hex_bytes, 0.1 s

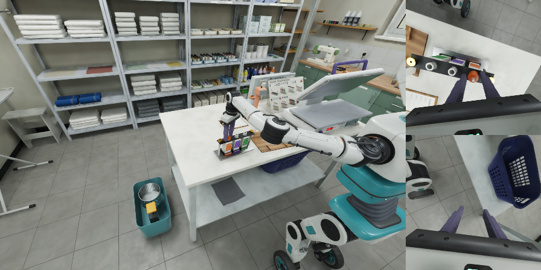R 1112 882 801, -16 93 33, 18 -30 94, 60. L 167 621 793, 0 100 0, -67 0 -75, 43. Base. Camera 1610, 2 61 79, 100 -3 0

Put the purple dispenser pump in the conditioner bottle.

8008008008008008008867FF7FD7D9800800800AAC800800800
